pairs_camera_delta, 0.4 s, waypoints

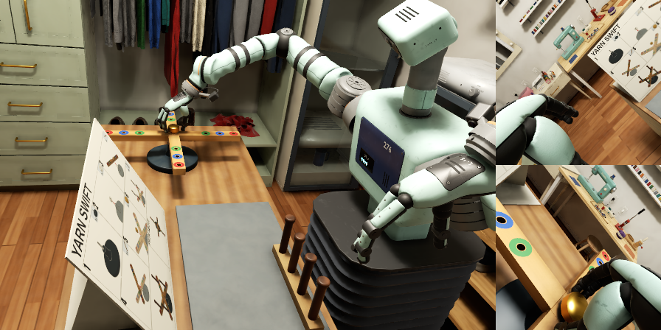R -223 -112 1158, -11 85 51, -92 11 -38, 38, tips 13 14 104, 17 64 105, 3 64 105. L 165 85 407, -13 86 50, 96 -1 27, 81, tips 13 10 103, 18 -89 104, 3 -90 105. Base. Camera 626, 13 -86 -50

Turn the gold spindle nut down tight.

R: position x=-1 y=-1 z=+1 rotation rx=+4.9 ry=-40.2 rz=-23.3 grip=-10 thumb thumb_x=+0 thumb_y=+6 thumb_z=+0 index index_x=+0 index_y=-5 index_z=+0 middle middle_x=+0 middle_y=-5 middle_z=+0 | L: position x=+0 y=+0 z=+0 rotation rx=-0.1 ry=+0.0 rz=+0.0 | base forward=+0 left=+0 turn_left=+0.0
